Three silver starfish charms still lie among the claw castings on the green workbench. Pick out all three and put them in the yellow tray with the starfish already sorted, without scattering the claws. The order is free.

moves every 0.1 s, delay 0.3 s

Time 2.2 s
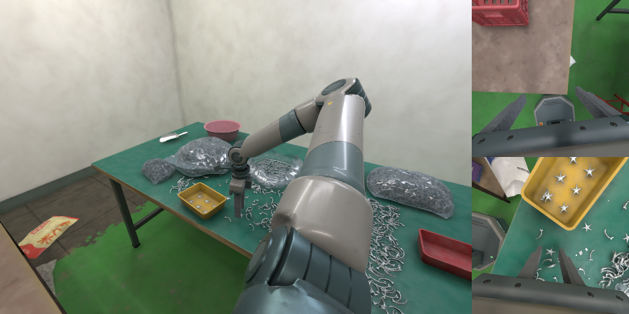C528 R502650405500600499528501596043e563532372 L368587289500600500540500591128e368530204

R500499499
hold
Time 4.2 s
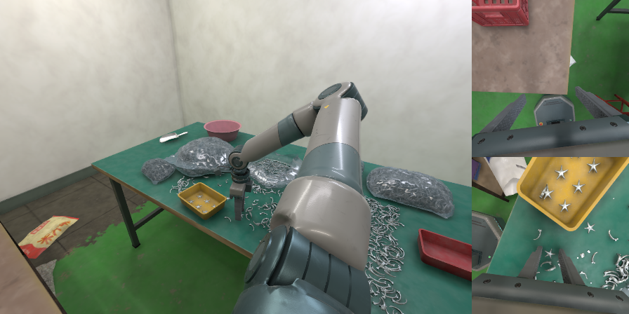C528 R502654405500600500527500596043e562535374 L368587289500600500540500591128e368530205

hold
hold
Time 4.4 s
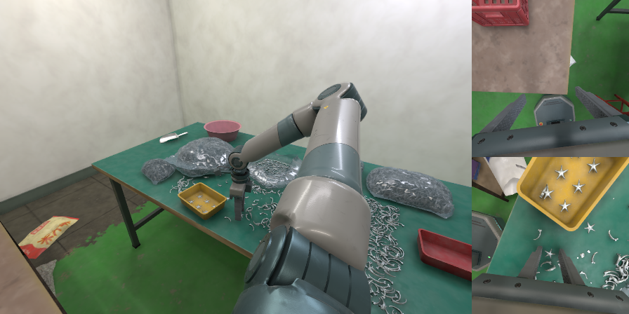C528 R502654406500600500527500596043e562535374 L368587289500600500540500591128e368530205

hold
R500498498
R500498498500500500481
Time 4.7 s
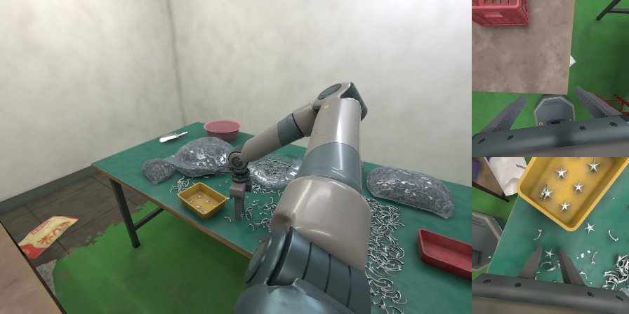C528 R502654405500600500527500596043e562535374 L368587289500600500540500591128e368530205

hold
hold
hold
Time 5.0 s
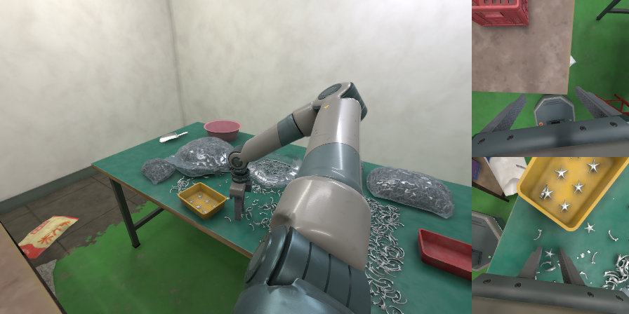C528 R502654405500600500527500596042e562535374 L368587289500600500540500591128e368530205

R501499499501500500494
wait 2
R501499499500500500500
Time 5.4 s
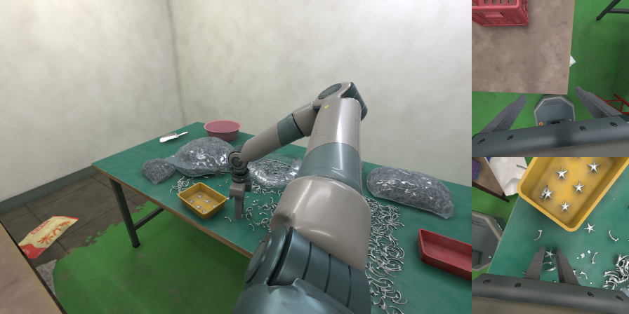C528 R501654405500600500527500596029e562535374 L368587289500600500540500591128e368530205

hold
hold
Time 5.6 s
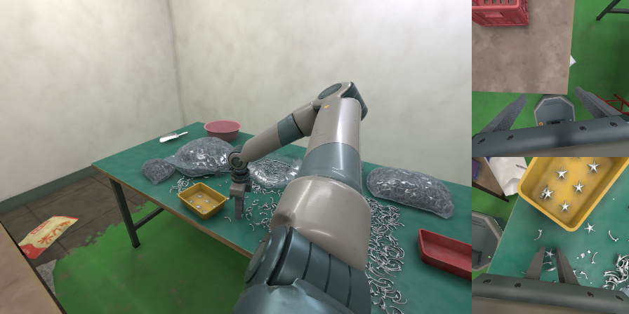C528 R502654405500600500527500596029e562535374 L368587289500600500540500591128e368530204

hold
R500490499
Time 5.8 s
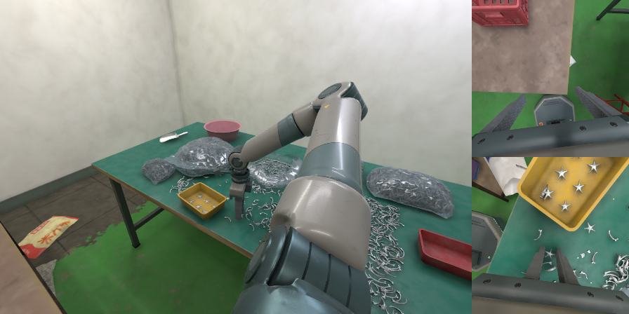C528 R502654405500600500527500596029e562535374 L368587289500600500540500591128e368530205

R499480499
R493466501500503500500
R484459503500506500500
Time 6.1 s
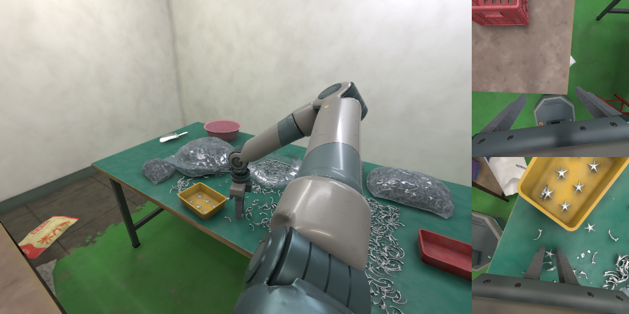C528 R502654405500600500527500596029e562535374 L368587289500600500540500591128e368530205

R468461507500512500500
R452469510500516500500
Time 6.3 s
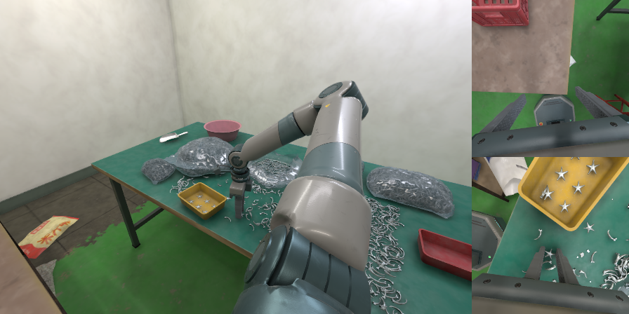C528 R502652405500600500527500596029e562533373 L368587289500600500540500591128e368530204

R439483514500520500500
R433495515500521500500
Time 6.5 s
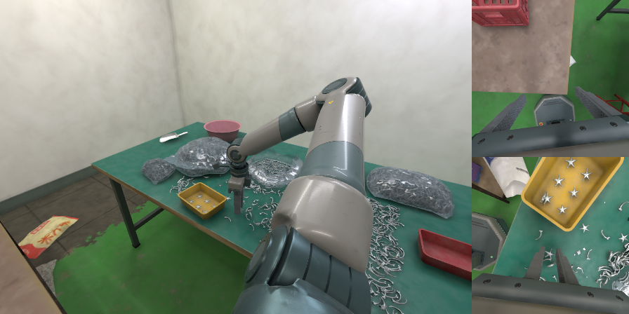C528 R501648405500600500528500596029e563531372 L368587289500600500540500591128e368530204

R434509515500521500500
R440519514501519501500
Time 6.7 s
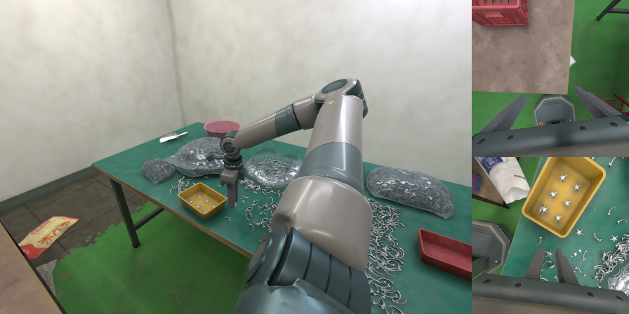C528 R495641407500600500535500594029e561534374 L368587289500600500540500591128e368530205

R455529510501514501500
R470533506501509500500
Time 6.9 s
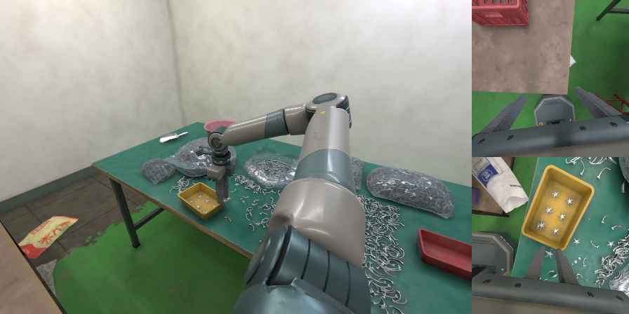C528 R485638410500600500545500589029e557545379 L368587289500600500540500591128e368530205

R484530502
R493524500
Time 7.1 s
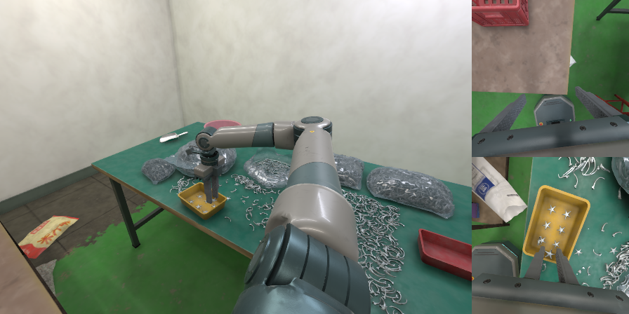C528 R472641413500600499557501582029e550562382 L368587289500600500540500591128e368530204

R498514499
hold
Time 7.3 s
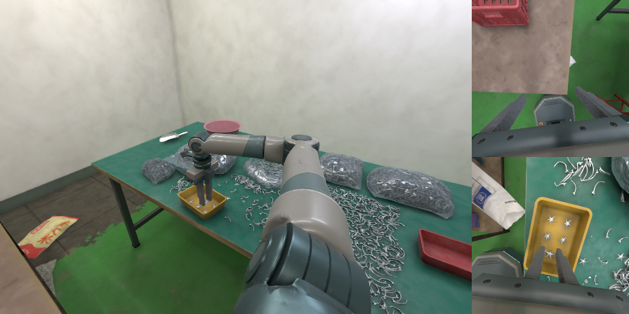C528 R466646415500600499563501578029e545574383 L368587289500600500540500591128e368530204

hold
hold
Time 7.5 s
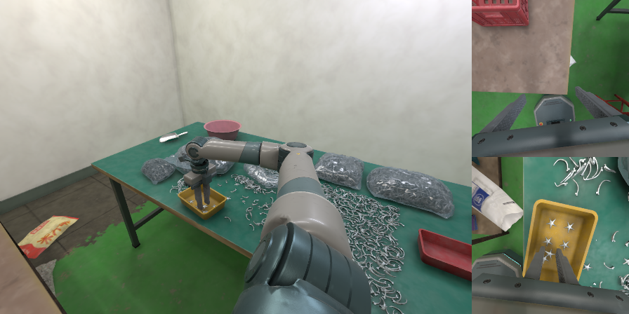C528 R464651415501600499564500577029e543579383 L368587289500600500540500591128e368530204

hold
hold
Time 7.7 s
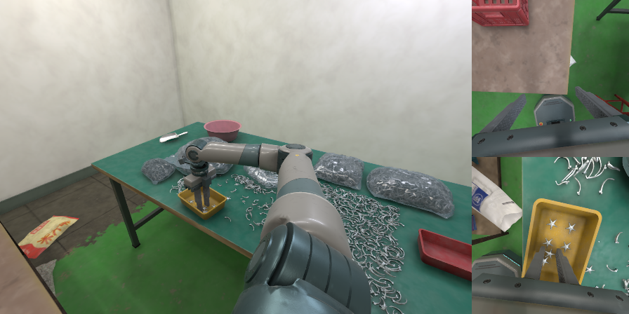C528 R464653415500600500564500577029e543579383 L368587289500600500540500591128e368530204

hold
R502498499
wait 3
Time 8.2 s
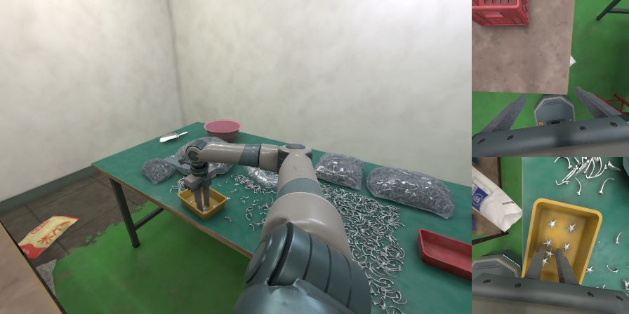C528 R464653415500600500563500577029e543579383 L368587289500600500540500591128e368530204

hold
R501499499500500500510
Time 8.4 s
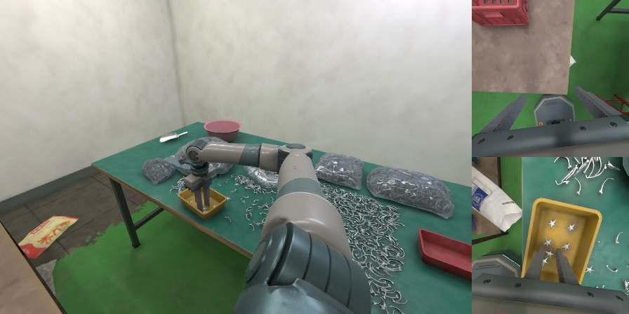C528 R464653415500600500564500577029e543579383 L368587289500600500540500591128e368530204

R501499499500500500508
hold
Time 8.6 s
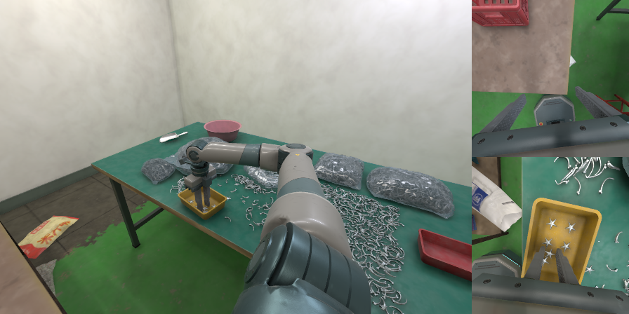C528 R464653415500600500564500577029e543579383 L368587289500600500540500591128e368530204

hold
R500494499
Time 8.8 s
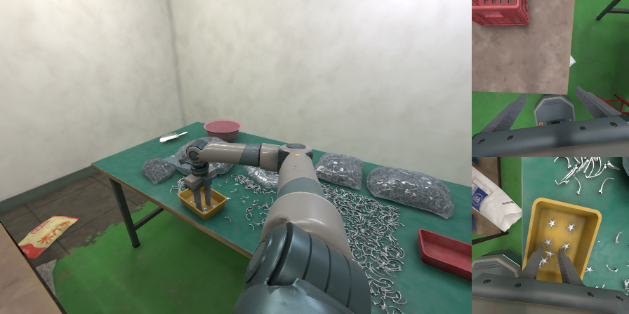C528 R464653415500600500564500577039e543579383 L368587289500600500540500591128e368530204

R500488499
R502477501501502501500
R506466504501505500500
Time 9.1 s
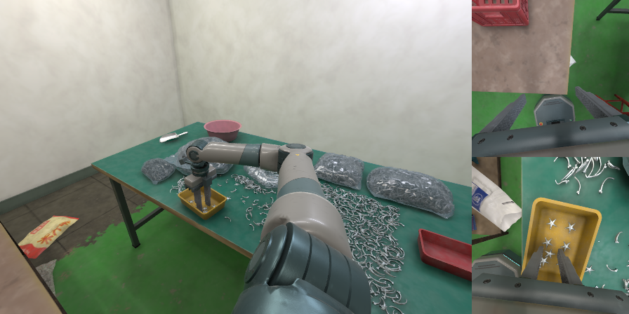C528 R464653415500600500564500577037e543579383 L368587289500600500540500591128e368530204

R513463511500510500500
R521467519500515500500
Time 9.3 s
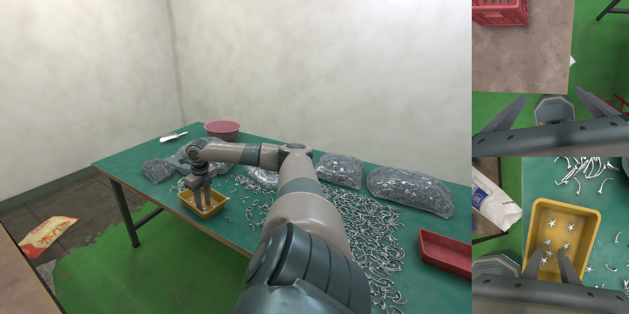C528 R464652415500600500564500577037e543579383 L368587289500600500540500591128e368530204

R527476527500519500504
R530485530500522500500
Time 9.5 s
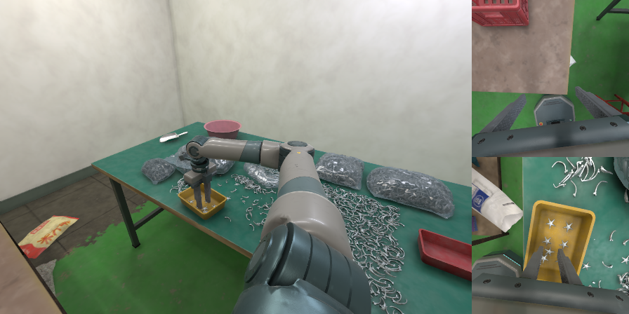C528 R465647416500600500565500576037e544576383 L368587289500600500540500591128e368530204

R531493530500523500500
R531497530500523500500
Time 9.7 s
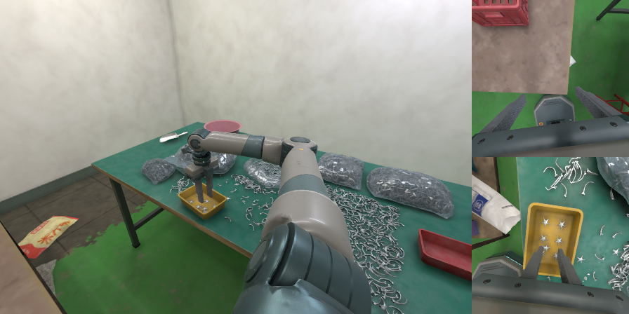C528 R467641418500600500570500571037e545573383 L368587289500600500540500591128e368530204

R530500530501523500500
R530502529501523500500
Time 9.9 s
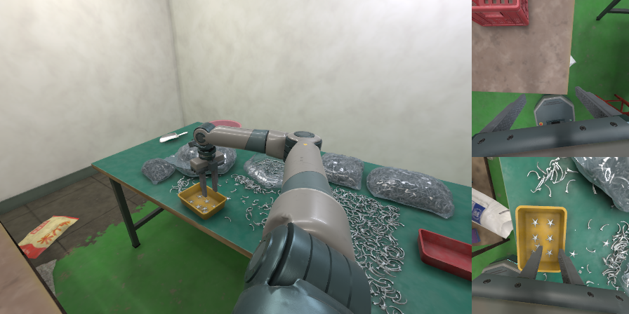C528 R472639423500600500578500562041e547568383 L368587289500600500540500591128e368530204

R531504530501523500500
R531506531500523500500
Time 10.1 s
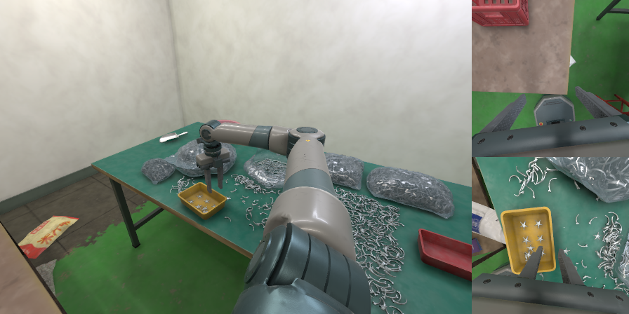C528 R476638427500600500584500554041e549565383 L368587289500600500540500591128e368530204

R533508532500523500500
R534510534501522500500
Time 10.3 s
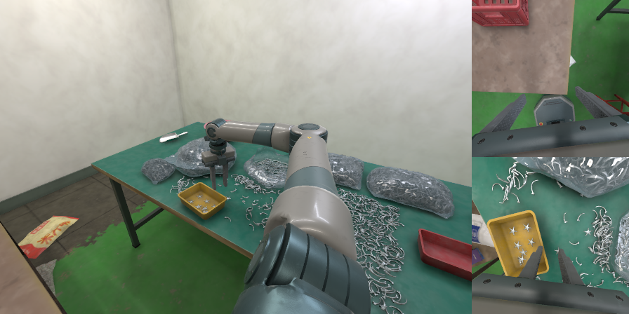C528 R482638433500600500592500540041e550562382 L368587289500600500540500591128e368530204

R534514533501518500500
R530517528501511500500
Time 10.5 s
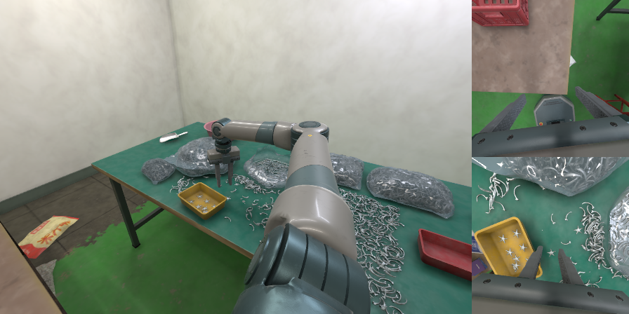C528 R487640438500600500596500527041e551561382 L368587289500600500540500591128e368530204

R522519520
R513517511
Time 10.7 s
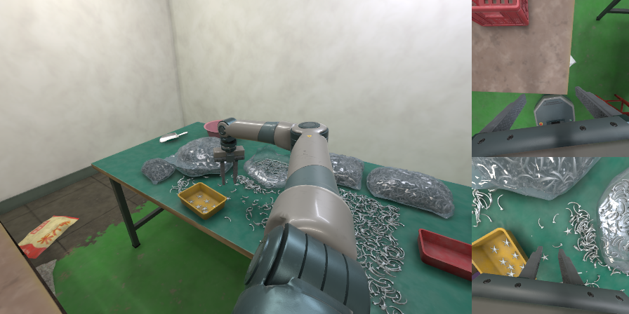C528 R492641444500600499599500514041e550562382 L368587289500600500540500591128e368530204

R506512504
R502506500
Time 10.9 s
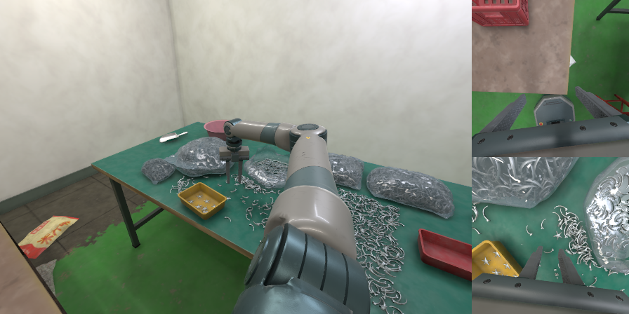C528 R498644449499600500600501506041e550564382 L368587289500600500540500591128e368530204

hold
hold
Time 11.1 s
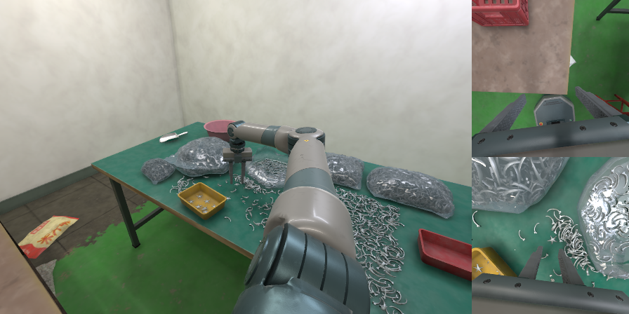C528 R500647452499600500600501505041e549566382 L368587289500600500540500591128e368530204

hold
hold
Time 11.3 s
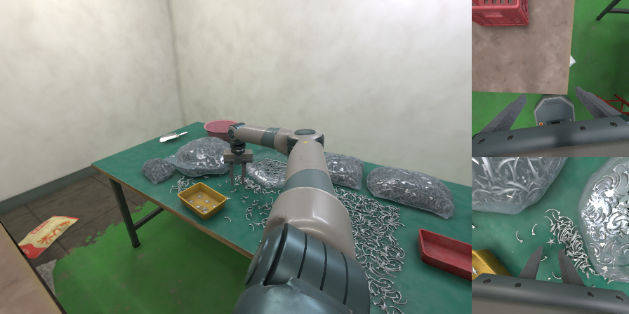C528 R501649452500600500600500505041e549567383 L368587289500600500540500591128e368530204

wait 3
R500502498500500500476
R500506499
R500510499
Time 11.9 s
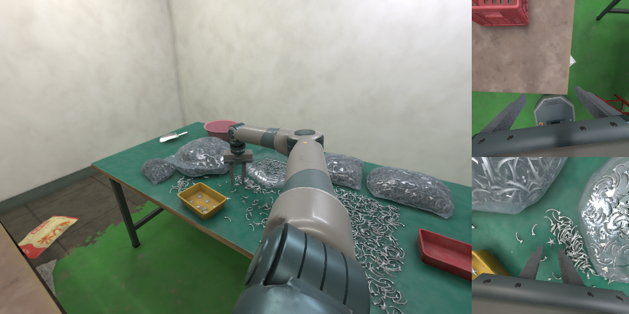C528 R501649452500600500600500505041e549568383 L368587289500600500540500591128e368530204

R501510499
R501508499
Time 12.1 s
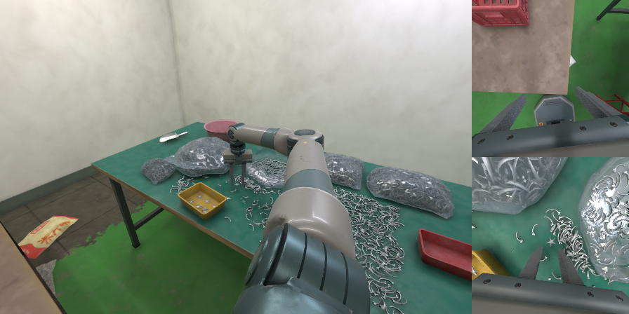C528 R501649453500600500600500505034e549568383 L368587289500600500540500591128e368530204

R502505498
R501502498
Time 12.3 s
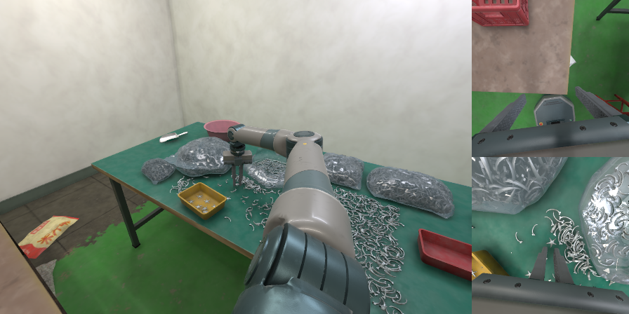C528 R500651453500600500600500505017e548569383 L368587289500600500540500591128e368530204

hold
hold
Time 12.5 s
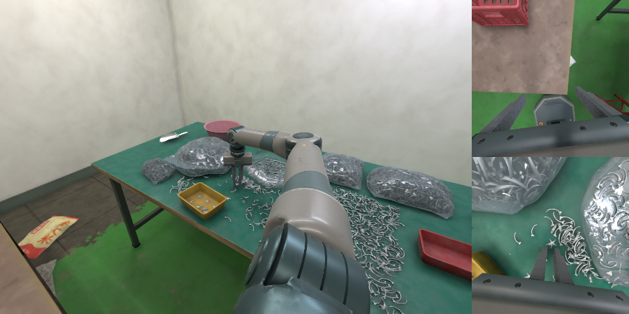C528 R500653453500600500600500505017e548570383 L368587289500600500540500591128e368530204

R501499499500500500483
hold
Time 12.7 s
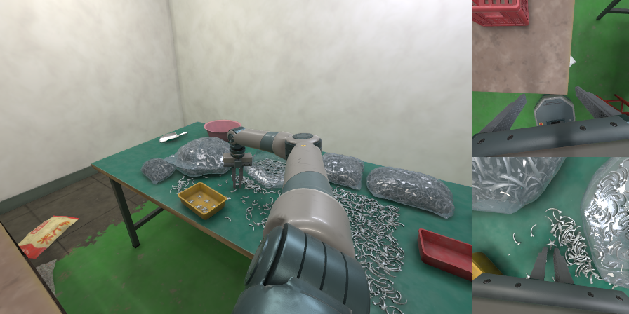C528 R501654453500600500600500505017e548570383 L368587289500600500540500591128e368530204

hold
hold
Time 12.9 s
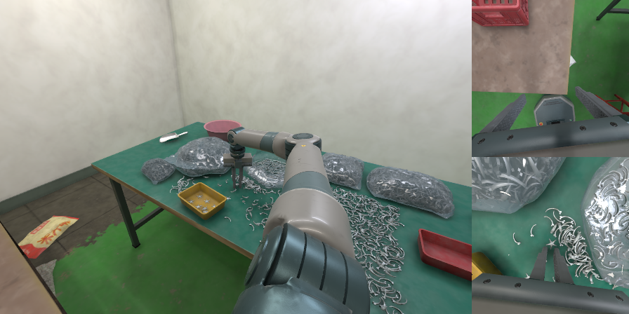C528 R500654453500600500600500505016e548571383 L368587289500600500540500591128e368530204

hold
hold
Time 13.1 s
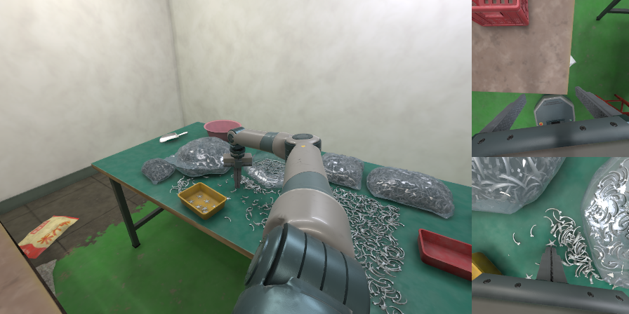C528 R501654453500600500600500505002e548571383 L368587289500600500540500591128e368530204

R500490497
R498481496
R488471489501502500500
R476466480500505500500
R462468469500509500500
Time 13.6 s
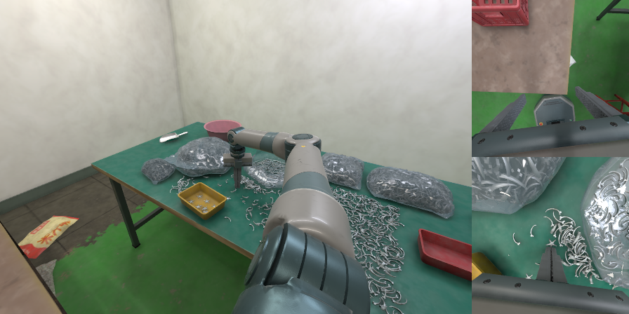C528 R501654453500600500600500505002e548571383 L368587289500600500540500591128e368530204

R453472463500513500500
R447479458500516500500
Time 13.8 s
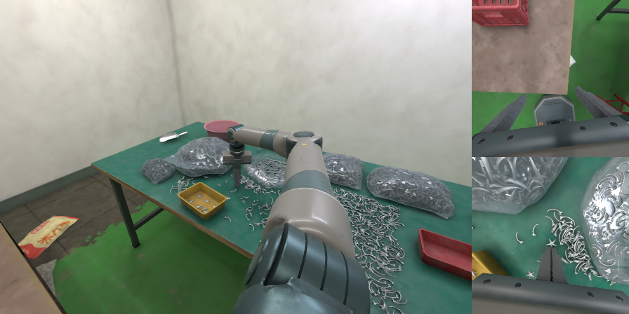C528 R499650452500600500600500504002e548568383 L368587289500600500540500591128e368530204

R444484456500518501500
R442489455499519501500
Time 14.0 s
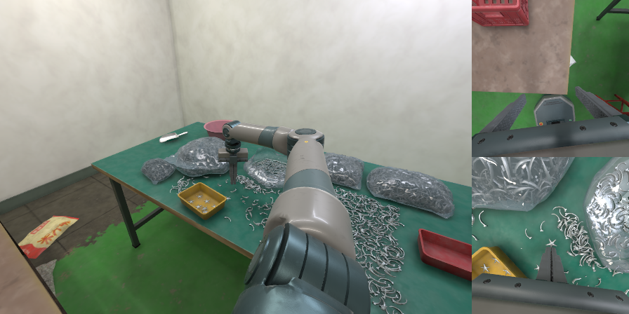C528 R494644448500600500600500500002e548567383 L368587289500600500540500591128e368530204

R443495456499518501500e468533504
R447505459499516501500
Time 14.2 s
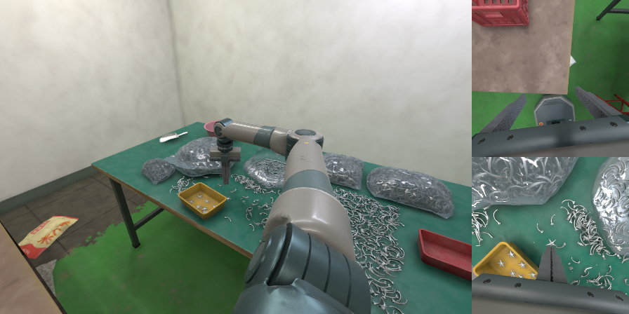C528 R488641444501600501600499494002e547568383 L368587289500600500540500591128e368530204

R453514464500513500500
R466525473500509500500
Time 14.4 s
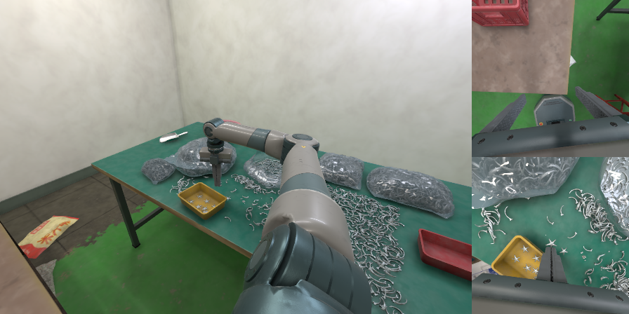C528 R476639435500600501598500481002e544573384 L368587289500600500540500591128e368530204

R479532483500505500500
R491530491
